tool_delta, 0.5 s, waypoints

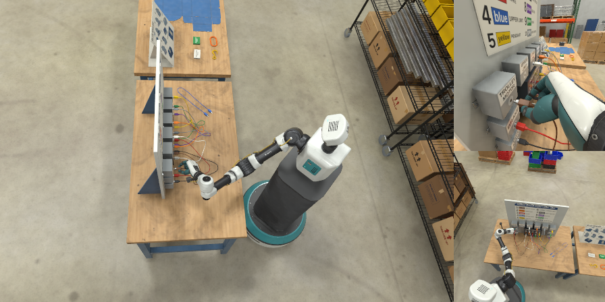R -64 1698 743, -67 73 16, -6 -27 96, 4, tips 15 33 124, 16 59 126, 7 45 64, -10 42 58, -22 42 52. Base. Camera 1968, 11 88 45, 99 -12 0

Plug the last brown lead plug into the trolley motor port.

R507500506499499500496t501507498i501493498m500500500r500501499l501500499 B500500500
